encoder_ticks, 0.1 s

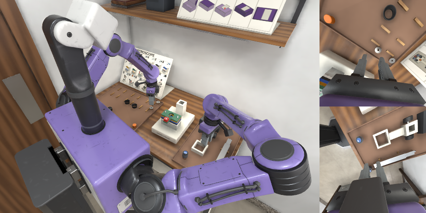R joints 130 43 51 115 -43 -84 -8, 450 -170 172, 0 0 -100, 100 0 0, 22. L joints 136 5 -3 95 9 -48 -44, 532 290 93, -1 0 -100, 80 60 -1, 35. Torso joints 824. Base. Camera -64 -403 812, 53 55 -64, 72 -69 0
3523,2536,2626,3352,1555,1095,1958,22,3592,2110,2019,3127,2154,1504,1552,35,824,0,0,2048

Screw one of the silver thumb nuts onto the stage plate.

3524,2537,2626,3354,1555,1094,1958,22,3543,2129,2003,3089,2149,1525,1548,35,824,0,0,2048
